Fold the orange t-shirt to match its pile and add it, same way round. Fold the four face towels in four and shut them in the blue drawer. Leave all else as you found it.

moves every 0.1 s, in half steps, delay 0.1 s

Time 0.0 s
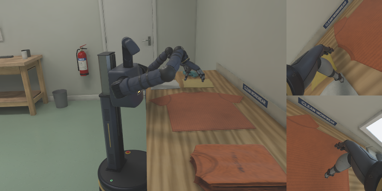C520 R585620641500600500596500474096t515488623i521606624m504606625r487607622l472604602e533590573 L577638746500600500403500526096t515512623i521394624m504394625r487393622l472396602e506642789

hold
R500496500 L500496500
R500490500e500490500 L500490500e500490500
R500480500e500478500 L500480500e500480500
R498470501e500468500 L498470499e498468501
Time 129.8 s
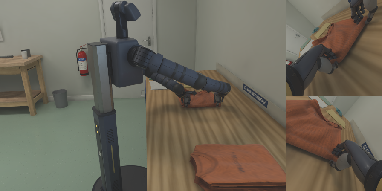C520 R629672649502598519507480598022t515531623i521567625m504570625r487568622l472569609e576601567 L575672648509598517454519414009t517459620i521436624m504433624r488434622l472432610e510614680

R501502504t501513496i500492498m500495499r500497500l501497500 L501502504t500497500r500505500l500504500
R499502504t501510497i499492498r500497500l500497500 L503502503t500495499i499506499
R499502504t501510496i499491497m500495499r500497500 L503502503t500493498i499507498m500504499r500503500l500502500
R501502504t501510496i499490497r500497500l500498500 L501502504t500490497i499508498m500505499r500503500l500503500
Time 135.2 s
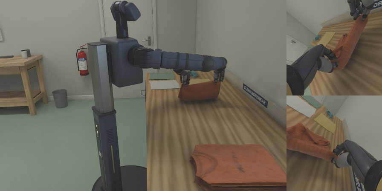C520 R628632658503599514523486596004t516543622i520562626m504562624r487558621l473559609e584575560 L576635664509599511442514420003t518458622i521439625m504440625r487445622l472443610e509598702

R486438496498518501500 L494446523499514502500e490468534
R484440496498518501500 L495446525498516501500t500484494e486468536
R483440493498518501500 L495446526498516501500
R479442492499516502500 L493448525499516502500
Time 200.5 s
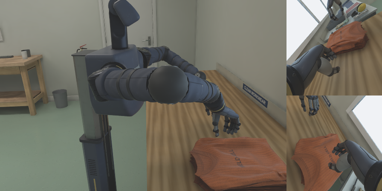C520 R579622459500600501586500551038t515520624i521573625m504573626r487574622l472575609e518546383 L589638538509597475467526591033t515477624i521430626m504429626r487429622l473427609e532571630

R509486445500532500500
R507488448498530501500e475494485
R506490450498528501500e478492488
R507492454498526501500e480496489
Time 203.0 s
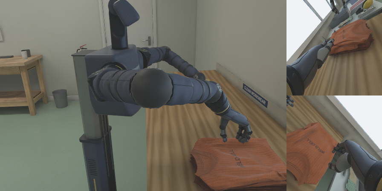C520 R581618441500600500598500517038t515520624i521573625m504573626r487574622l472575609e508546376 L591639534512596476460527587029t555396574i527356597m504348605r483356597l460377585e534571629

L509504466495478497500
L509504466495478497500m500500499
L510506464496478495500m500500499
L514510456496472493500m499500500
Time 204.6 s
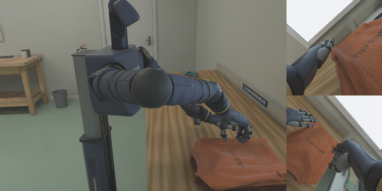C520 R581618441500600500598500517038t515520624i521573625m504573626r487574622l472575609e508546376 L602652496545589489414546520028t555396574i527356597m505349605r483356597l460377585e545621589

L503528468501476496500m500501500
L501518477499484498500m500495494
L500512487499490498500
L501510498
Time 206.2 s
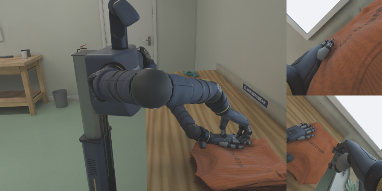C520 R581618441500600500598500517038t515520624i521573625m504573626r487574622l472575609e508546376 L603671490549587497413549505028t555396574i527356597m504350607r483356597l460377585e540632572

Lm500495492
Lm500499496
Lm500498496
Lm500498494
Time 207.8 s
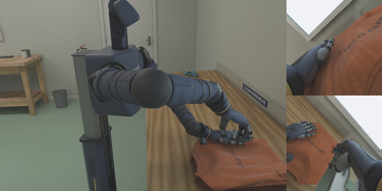C520 R581618441500600500598500517038t515520624i521573625m504573626r487574622l472575609e508546376 L603665490549587497413549505029t555396574i527357596m504347602r483355597l460377585e541631573

L499446504501510504500
L497452511502518508500
L496454520505524511500
L490456530503528511500e522456565
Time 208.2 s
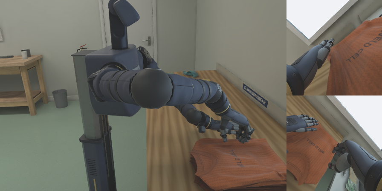C520 R581618440500600500598500517038t515520624i521573625m504573626r487574622l472575609e508546376 L602654492544589494412545514029t555396574i527357596m504347602r483355597l460377585e545627577

L487460541503528511500
L484464551504528513500
L482464558504528513500
L478468565503528511500
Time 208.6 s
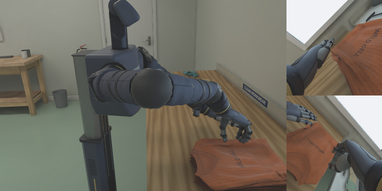C520 R581618441500600500598500517038t515520624i521573625m504573626r487574622l472575609e508546376 L599645501534593489413536534029t555396574i527357596m504347602r483355597l460377585e548617593

L475474570503526511500
L475480570503524511500
L481486560503520510500
L485492542502514506500
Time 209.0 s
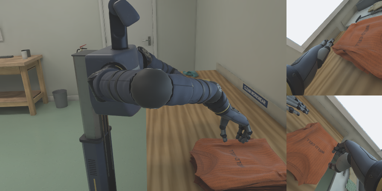C520 R581618441500600500598500517038t515520624i521573625m504573626r487574622l472575609e508546376 L593640516524596486419528551029t555396574i527357596m504347602r483355597l460377585e543602612

L490498524501508504500
L497500509
hold
L500500500
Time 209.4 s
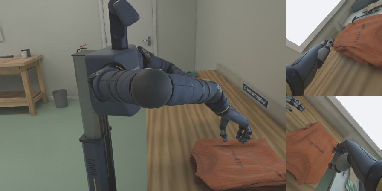C520 R581618441500600500598500517038t515520624i521573625m504573626r487574622l472575609e508546376 L591639521521597485421526556029t555396574i527357596m504347602r483355597l460377585e539595619

hold
Lt503502501i500501502
Lt517516509i499504506m500505505r500501502l500500501
Lt523543527i497519518m500515513r501508508l501502503
Lt505572542i495528522m499527517r503520517l505507509
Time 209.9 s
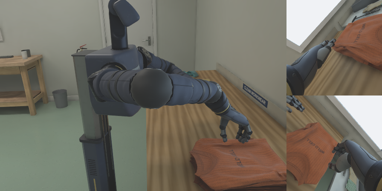C520 R581618441500600500598500517038t515520624i521573625m504573626r487574622l472575609e508546376 L591639521521597485421526556034t565404579i526359600m504350605r483356598l460377585e539595619

Lt464590542i496528519m499533516r504530520l509513513
Lt440578525m500529510l509513512
Lt454543508i499510504m500520505
Lt473521498i499506503r501510503l503505504
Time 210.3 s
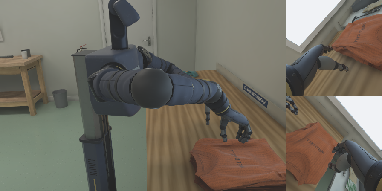C520 R581618441500600500598500517038t515520624i521573625m504573626r487574622l472575609e508546376 L591640521521597485421526556096t532499626i522389622m504387624r487386619l469390598e539595619

Lt491509498l502504503
Lt495506498
hold
hold
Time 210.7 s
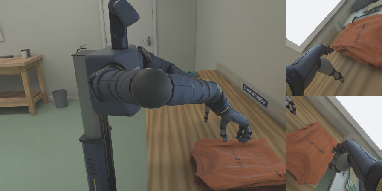C520 R581618441500600500598500517038t515520624i521573625m504573626r487574622l472575609e508546376 L591640521521597485421526556096t516512623i521394624m504393625r487393621l472395602e539595619

B500500504
B500500510
B500500516
B500500522
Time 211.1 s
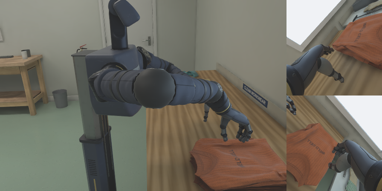C520 R583618443500600500598500519038t515520624i521573625m504573626r487574622l472575609e509546377 L591639523522597486420526554096t516512623i521394624m504393625r487393621l472395602e538595620

L501500502 B500500527
B500500532
R501500502 B500500537
B500500542
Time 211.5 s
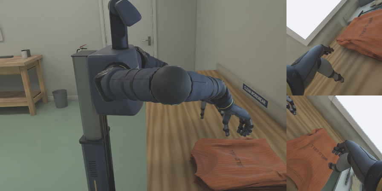C520 R588618453500600500596500528038t515520624i521573625m504573626r487574622l472575609e519546381 L589640534523597488416526547096t515512623i521394624m504393625r487393621l472395602e529595626

L499500502 B500500547
B500500551
B500500556
B500500560
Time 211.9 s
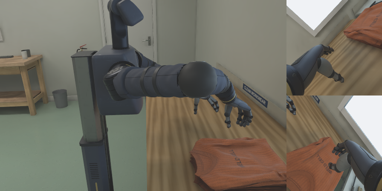C520 R594618472500600500591500541038t515520624i521573625m504573626r487574622l472575609e536546390 L584640552524597491410526534096t515512623i521394624m504393625r487393621l472395602e511594633

B500500564
B500500567
B500500570
R499498502 B500500573
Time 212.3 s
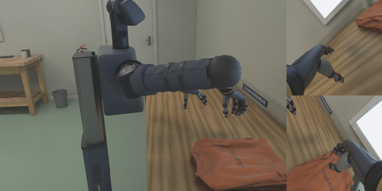C520 R598618498500600500581500559038t515520624i521573625m504573626r487574622l472575609e557546406 L572640574526597496405526516096t515512623i521394624m504393625r487393621l472395602e486594640

B500500577
B500500579
R500500500 B500500581
L498500501 B500500582
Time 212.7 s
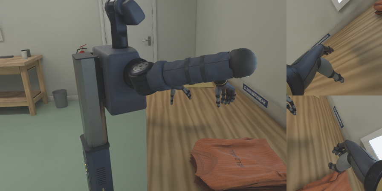C520 R596618530500600500565500576038t515520624i521573625m504573626r487574622l472575609e578546430 L553640598526597502404526493096t515512623i521394624m504393625r487393621l472395602e454594641

B500500584
B500500585
B500500586
B500500586
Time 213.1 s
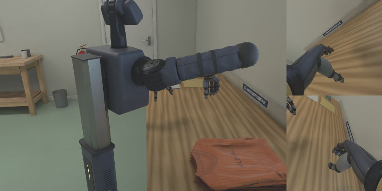C520 R586618562500600500544500590038t515520624i521573625m504573626r487574622l472575609e593546461 L527640617524597509409526469096t515512623i521394624m504393625r487393621l472395602e420594634

B500500586
B500500585
B500500584
B500500583
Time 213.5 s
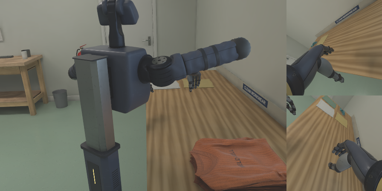C520 R567618592500600500519500598038t515520624i521573625m504573626r487574622l472575609e601546496 L496640629521597515420526446096t515512623i521394624m504393625r487393621l472395602e389594618

B500500582
B500500580
B500500578
B500500575
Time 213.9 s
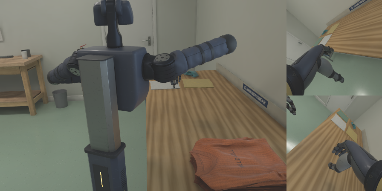C520 R543618614500600500494500600038t515520624i521573625m504573626r487574622l472575609e599546529 L465640633517597519435526428096t515512623i521394624m504393625r487393621l472395602e363594596

B500500572
B500500568
B500500565
B500500561
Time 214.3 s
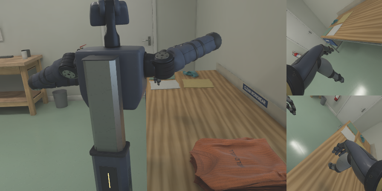C520 R518618628500600500473500596038t515520624i521573625m504573626r487574622l472575609e591546558 L437640630512597523452526416096t515512623i521394624m504393625r487393621l472395602e346594571

B500500558
L502498499 B500500553
B500500548
R502500499 B500500543
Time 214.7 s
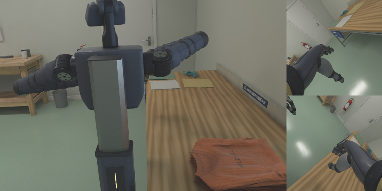C520 R496618636500600500457500590038t515520624i521573625m504573626r487574622l472575609e579546580 L417639623508597524467526409096t515512623i521394624m504393625r487393621l472395602e336594549

B500500539
B500500534
R502500499 B500500529
L501500502 B500500523
